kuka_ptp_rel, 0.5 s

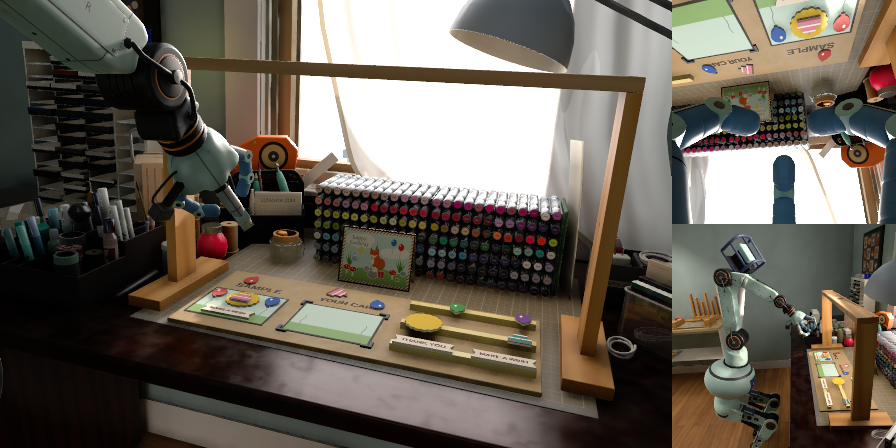R joints 5 -21 130 -2 15 -51, 437 -43 195, 66 -8 -74, 52 77 38, 39, tips 0 -28 133, 24 13 132, -24 14 132. Torso joints 79. Base. Camera -275 -432 408, 91 30 -28, 32 -95 4

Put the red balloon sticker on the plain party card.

PTP_REL {A1 0.21, A2 -3.15, A3 0.82, A4 0.87, A5 1.55, A6 -0.91}
GRIP(39.6)
SET_torso({t1 -44.4})
